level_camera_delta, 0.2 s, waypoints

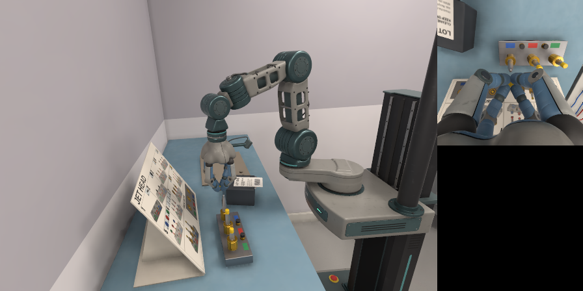R -20 400 692, -1 100 0, -60 0 -80, 7, tips 0 -12 157, 13 0 157, 0 14 157, -13 0 157. Base. Camera 568, -2 35 94, 100 6 0

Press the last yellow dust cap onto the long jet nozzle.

R508510501500500500493t500508496i485500492m500486492r515500492
